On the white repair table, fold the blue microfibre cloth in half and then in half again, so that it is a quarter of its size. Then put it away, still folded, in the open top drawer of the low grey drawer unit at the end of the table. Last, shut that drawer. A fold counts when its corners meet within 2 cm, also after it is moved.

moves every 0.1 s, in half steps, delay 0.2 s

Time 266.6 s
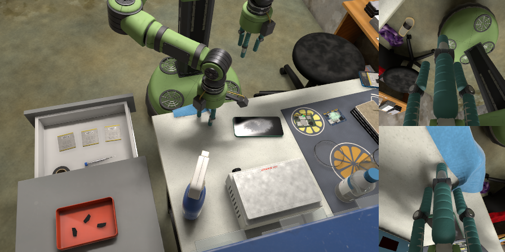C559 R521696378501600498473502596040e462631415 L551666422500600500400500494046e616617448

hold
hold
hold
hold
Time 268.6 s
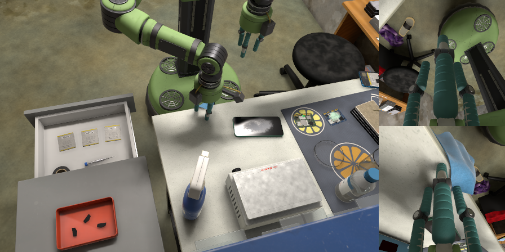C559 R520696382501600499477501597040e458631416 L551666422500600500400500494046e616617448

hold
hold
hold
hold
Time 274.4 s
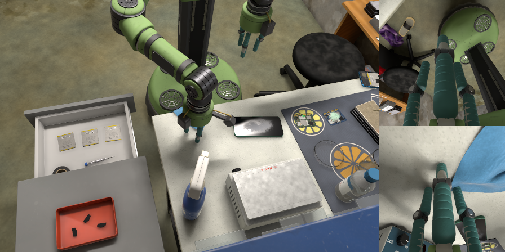C559 R511696361501600499476501597040e465633414 L551666422500600500400500494046e616617448

R492502467
R492502469
R493502471
R494502474
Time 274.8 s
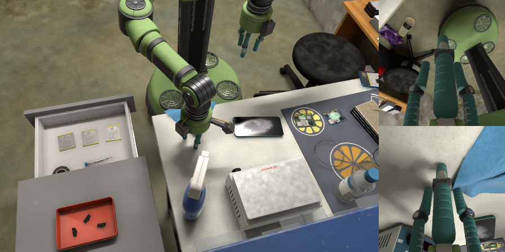C559 R510696356501600499476501597040e470633413 L551666422500600500400500494046e616617448

hold
R499502492
hold
hold
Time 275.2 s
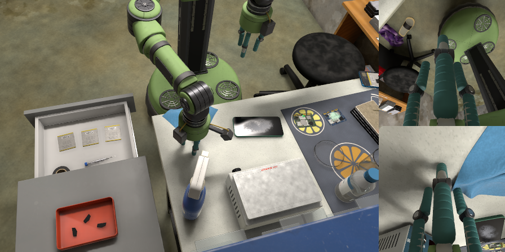C559 R509696351501600499476501597040e475634413 L551666422500600500400500494046e616617448

hold
hold
hold
hold
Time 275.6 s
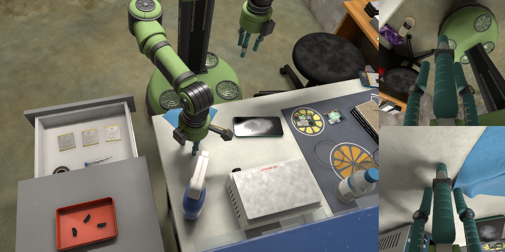C559 R509696351501600499476501597040e475634413 L551666422500600500400500494046e616617448

L494506489500494504497
L484514476497490508489
L473524457493480515500
L463532441491474521493
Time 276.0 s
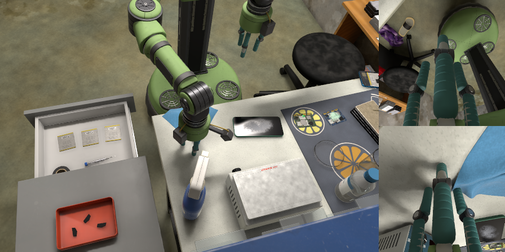C559 R509696351501600499476501597040e475634413 L551666422500600500400500494046e616617448

L457536431490468525500
L455540427490468525492
L455540427488468526500
L455538427488468526492
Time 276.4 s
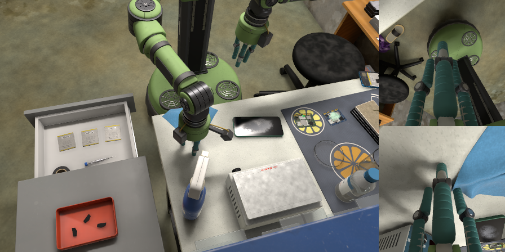C559 R509696351501600499476502597040e475634413 L546670414490599495402490481027e614622446

L455538427489466528500
L456538425489466528496e481536490
L457540426489466528500e477534490
L458540428488468526495
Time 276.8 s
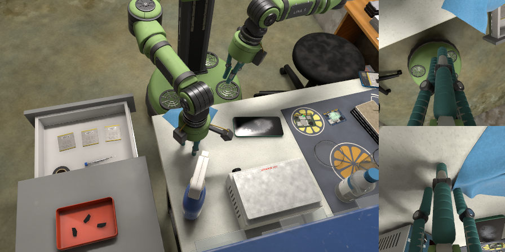C559 R509696351501600499476502597040e475634413 L537678399475596485413471461011e611629444

L465544443490474519500
L474548459492484514500
L484550474
R500500500 L491548486
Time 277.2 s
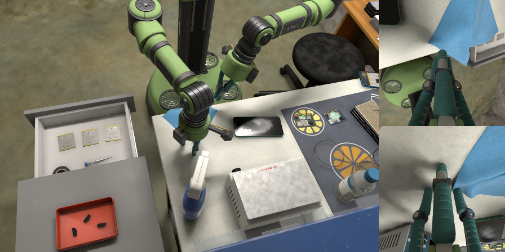C559 R509696351501600499476502597040e475634413 L530685388465590474426457448002e606636442

R500490500 L495538493500498500500
R496476501 L499526498
R491460505 L500514500
R482452515
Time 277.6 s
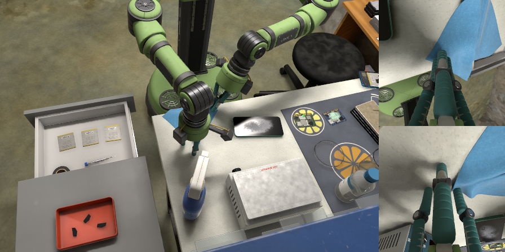C559 R509695351501600499476501597040e475634413 L527694383463588471431453445002e604641442

R460466536
R438482556
R417496574
R413500580e371488543
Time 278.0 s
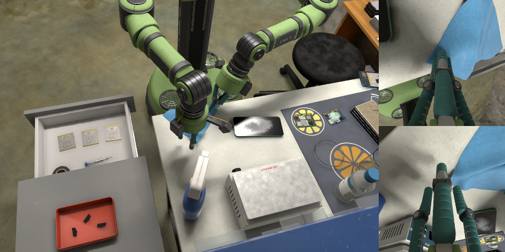C559 R507689353501600498476502597040e467630414 L527695383463588470431452445002e604642442

R423510572
R439520560
R462534536
R482542515
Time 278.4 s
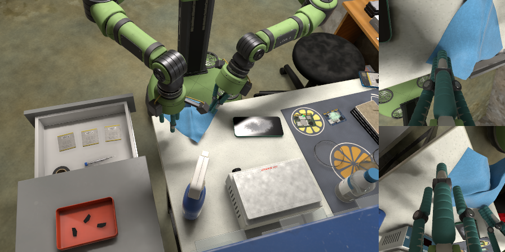C559 R491688368501600497476503597040e444628421 L527695383463588470431452445002e604642442

R496540501
R502530499
R502516499
hold
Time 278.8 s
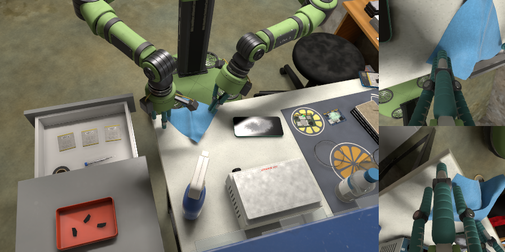C559 R486694372501600498477502597040e438631424 L527695383463588470431452445002e604642442

hold
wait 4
R499504496 L506508500
R499504492 L515508499
R498504490 L521508498
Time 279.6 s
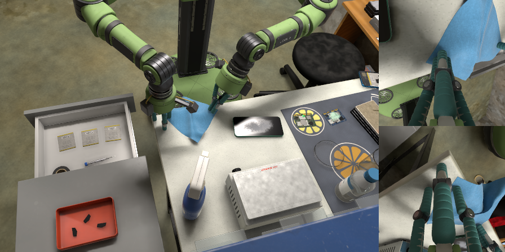C559 R486696372501600498476502597040e438631424 L527695383463588470431452445002e604642442

R500504489 L525508499
R498504490 L525508499
R498504488 L526508496
R498504488 L525506497
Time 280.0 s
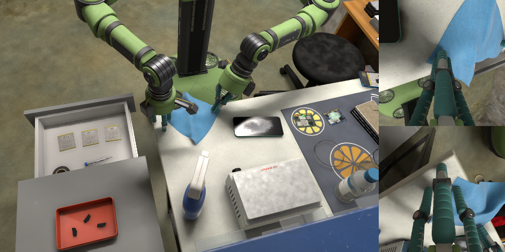C559 R486696371501600498476502597040e439631424 L529695383463588470431452445002e605642443

R499504487 L523508498
R500504489 L516508498
R498504490
hold
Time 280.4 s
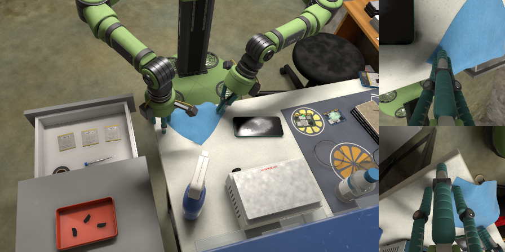C559 R486696369501600498477502597040e440631423 L533695383463588470431452445002e608643444

hold
hold
hold
hold
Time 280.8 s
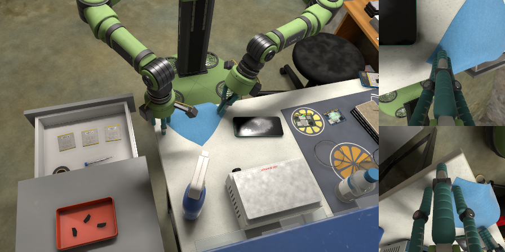C559 R486696368501600498476502597040e441632423 L534695383463588470431452445002e609643444

hold
hold
hold
hold
